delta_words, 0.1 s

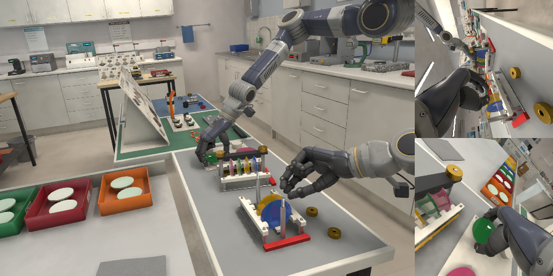R -7 395 847, -1 100 0, -94 -1 -33, 51, tips 14 14 124, 24 82 125, 6 78 125, -10 40 61, -21 40 55. L 154 338 534, -82 56 -11, 20 10 -98, 12, tips 15 -38 124, 24 -64 125, 6 -64 125, -10 -41 59, -21 -40 54. Base. Camera 1274, -3 35 94, 100 8 0

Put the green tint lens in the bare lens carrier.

R right 0 close 16t501510499i499490499m500498500r500500497l500500498 L right 0 close 1t500500499i500501500m500500500r500500499l500500500 B500500500
